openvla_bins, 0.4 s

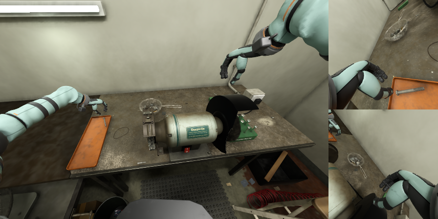R 218 -107 373, 0 73 68, -27 -66 70, 28, tips 12 19 104, 18 60 105, 3 60 106. L -388 13 685, -1 74 68, -55 56 -62, 25, tips 12 -21 104, 18 -58 105, 4 -58 105. Base. Head 2 40. Camera 550, 0 -73 -68

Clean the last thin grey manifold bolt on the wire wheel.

128 128 128 128 128 128 89 128 128 128 128 128 128 128 128 128 129 142 117 125 179 176 77 128 128 128 128 128 128 128 128 128 128 128 128 128 128
